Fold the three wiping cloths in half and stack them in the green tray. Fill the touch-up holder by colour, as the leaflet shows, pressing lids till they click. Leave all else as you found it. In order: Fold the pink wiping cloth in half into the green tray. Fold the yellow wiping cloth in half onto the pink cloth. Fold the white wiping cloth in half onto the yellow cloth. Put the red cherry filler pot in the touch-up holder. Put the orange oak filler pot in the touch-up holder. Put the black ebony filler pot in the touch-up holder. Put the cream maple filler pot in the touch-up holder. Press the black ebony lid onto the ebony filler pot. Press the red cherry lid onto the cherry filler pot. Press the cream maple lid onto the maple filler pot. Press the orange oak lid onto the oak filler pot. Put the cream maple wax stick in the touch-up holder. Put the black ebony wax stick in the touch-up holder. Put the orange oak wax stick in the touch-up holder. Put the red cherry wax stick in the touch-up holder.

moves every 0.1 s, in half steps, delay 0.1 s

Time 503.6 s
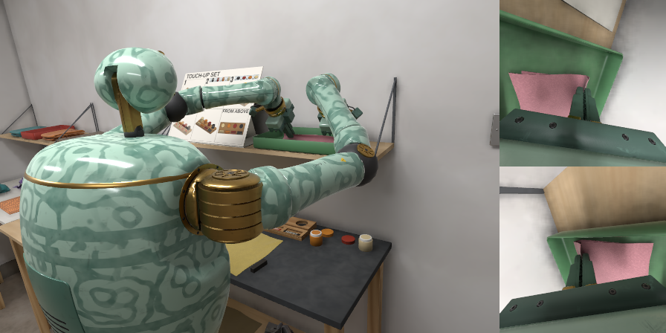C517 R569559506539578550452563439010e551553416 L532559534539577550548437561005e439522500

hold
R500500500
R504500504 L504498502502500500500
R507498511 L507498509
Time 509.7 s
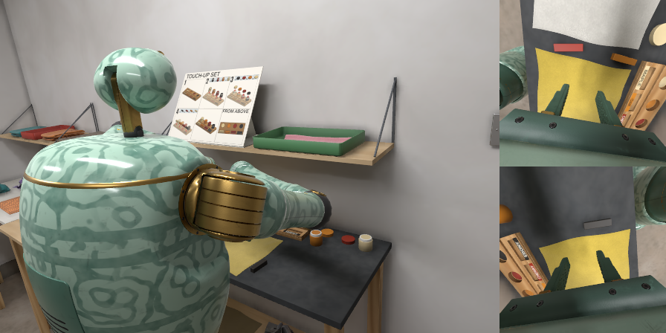C517 R492633492506600506435508425050e530583428 L457633522506600507565491576051e389543522

R498562518493500509500 L496560518491500507500
R501540512495500506500 L499538510496500504500
R500518504 L498518504
L500504500
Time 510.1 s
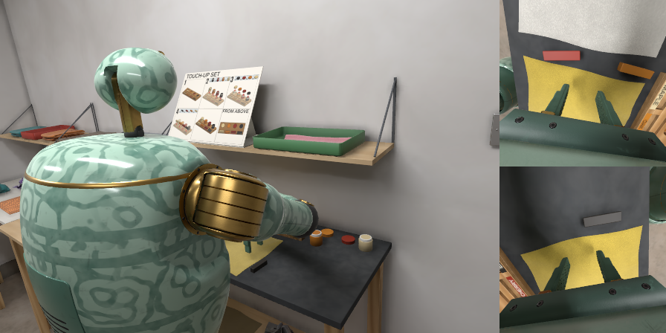C517 R491645495500600499434499424050e522589430 L456645525500600500565500576051e394552523

L500498500500500500500
hold
hold
R498514504 L498512500
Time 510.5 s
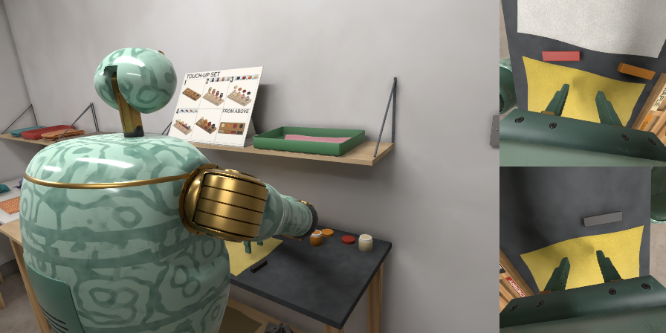C517 R491645495500600500435500424050e522589429 L456645525500600500565500576051e394552523

R497526508 L498526502
R495528508 L498528504
R497520506 L498520504
L498510500
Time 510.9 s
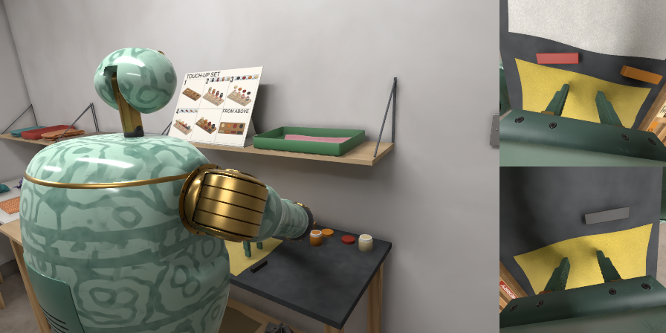C517 R490649497500600500434500424050e519591430 L456649526500600500565500576051e395555523

hold
hold
L500498500
R500500500
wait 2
L500498500
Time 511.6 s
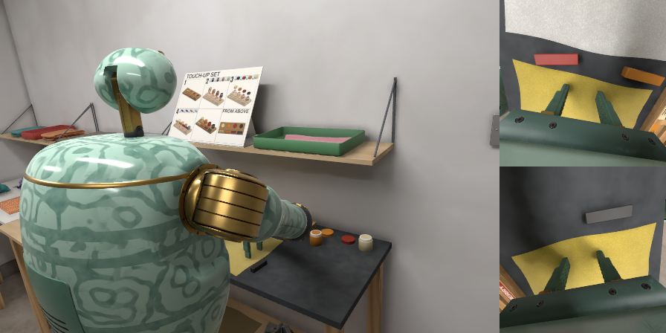C517 R490651497500600500435500424050e519591430 L455650526500600500565500576051e395556523

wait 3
R500500498
R500502498 L500502498
R500506498 L500504498
R498506500 L500506500
R498504500 L500504500
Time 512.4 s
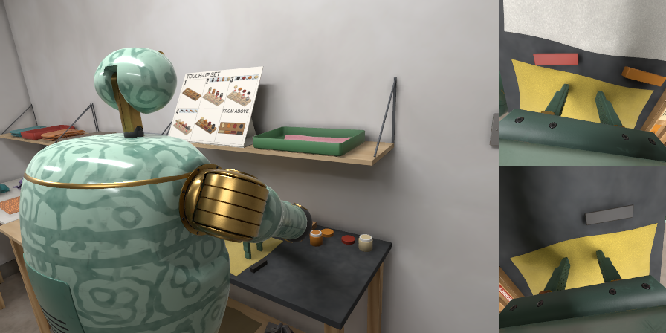C517 R490651497500600500435500424050e519592430 L455651526500600500565500576051e395556523

R500506500 L500504500
L500504500
L500506500
R498504500 L500506500
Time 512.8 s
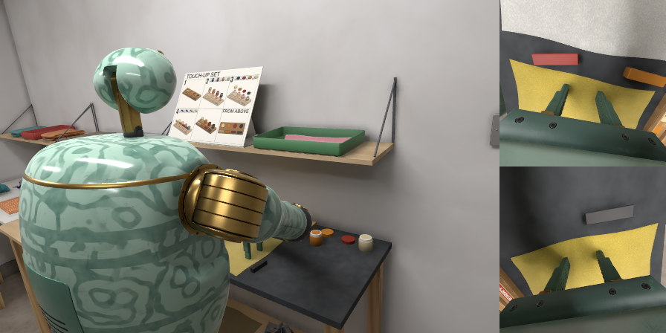C517 R490651497500600501434501425050e518592430 L455652526500600500565500576051e396557523

hold
R498504500498500502491 L498506500500500500492
hold
R498506500
hold
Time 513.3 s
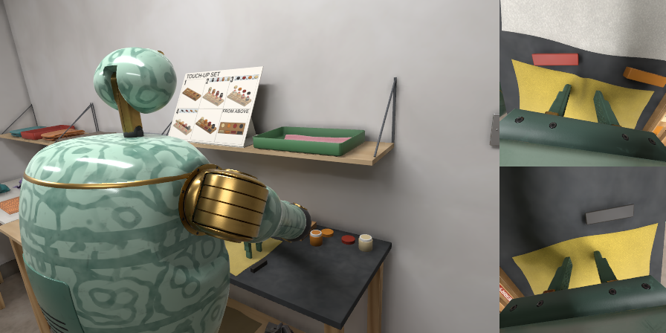C517 R490651497500600500434500425041e518591430 L455652526500600500565500576044e396557523

R498504498500500500493 L500504502500500500492
hold
hold
R498506498
R498506498498500502493 L498504500500500500492
